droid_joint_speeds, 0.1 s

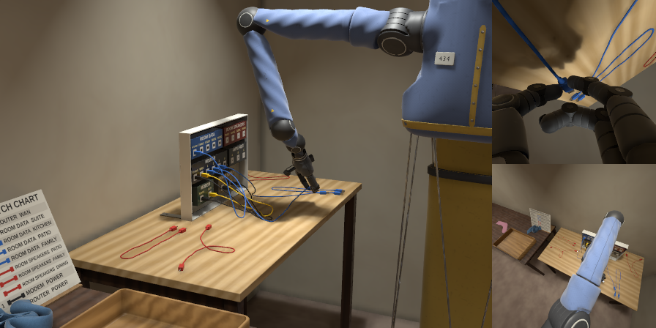R joints -44 100 -33 125 -55 -17 -114, -27 -630 903, -63 -9 -77, -42 -80 44, 0, tips 0 -29 165, 15 -1 170, -15 -25 119. Torso joints 915. Base. Camera 2125 532 1573, -80 -55 -23, -57 82 0

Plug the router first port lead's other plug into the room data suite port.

[0.32, 0.38, -0.47, -0.14, 0.65, 0.98, 0.48, 1.00, 0.000, 0.000, 0.000, 0.000, 0.000, 0.000, 0.000, 0.000, 0.000, -0.002, 0.000, 0.000, 0.00]
